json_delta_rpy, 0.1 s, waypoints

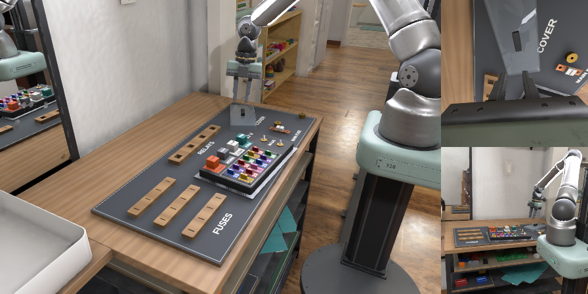R -28 -507 107, 17 -1 -99, -33 94 -7, 28. Base. Camera 948 -71 521, -77 -41 -49, -47 88 0

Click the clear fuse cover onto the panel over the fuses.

{"arm": {"position": {"x": -31.3, "y": -7.2, "z": -14.1}, "rotation": {"roll": 0.1, "pitch": 4.5, "yaw": 3.3}}, "base": {"forward": -0.5, "left": 0.1, "turn_left": 0.0}}
